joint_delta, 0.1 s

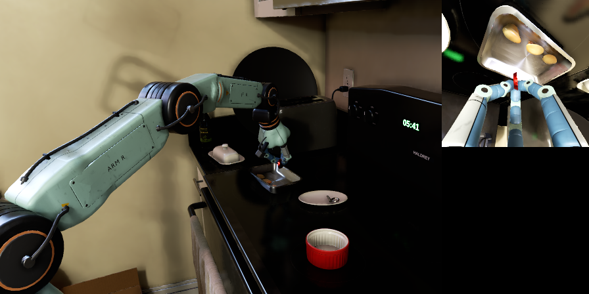R joints 6 60 39 1 50 -62, 792 -76 996, 44 -4 -90, 50 84 21, 1, tips 0 -9 146, 8 6 147, -6 4 146. Torso joints 302. Camera -240 -519 1435, 79 51 -33, 52 -85 -8

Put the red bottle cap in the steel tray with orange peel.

R485541461502494512499t499509495i489491493m507498496
